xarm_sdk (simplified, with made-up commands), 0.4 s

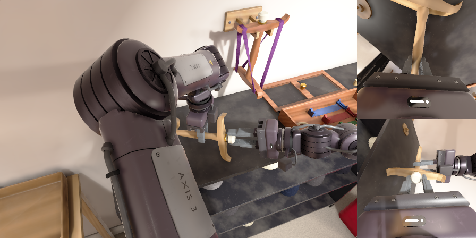R 479 -31 1116, 61 73 -31, 24 21 95, 29. L 535 38 1089, -11 -9 -99, 76 -65 -2, 21. Base. Camera 130 251 1661, 64 -21 -74, -33 -94 -2
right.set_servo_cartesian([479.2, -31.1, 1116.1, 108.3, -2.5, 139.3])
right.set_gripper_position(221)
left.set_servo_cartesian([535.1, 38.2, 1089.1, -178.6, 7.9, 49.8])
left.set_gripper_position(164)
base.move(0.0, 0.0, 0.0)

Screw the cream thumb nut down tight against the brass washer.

right.set_servo_cartesian([477.7, -31.9, 1117.0, 108.1, -2.7, 139.3])
right.set_gripper_position(341)
left.set_servo_cartesian([535.4, 37.3, 1087.7, -178.6, 7.9, 49.9])
left.set_gripper_position(0)
base.move(0.0, 0.1, 0.0)
